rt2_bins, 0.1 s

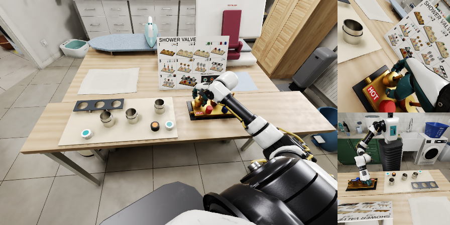R 471 -460 64, 0 -1 -100, 100 -1 0, 52, tips 15 13 124, 24 80 125, 6 80 125, -10 41 66, -21 40 59. Base. Camera 79 -44 630, 54 -32 -78, -48 -88 2

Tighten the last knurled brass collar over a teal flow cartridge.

0 128 128 127 128 128 158 115 128 128 128 128 128 128 128 128 128 128 128 128 128 128 128 128 128 128
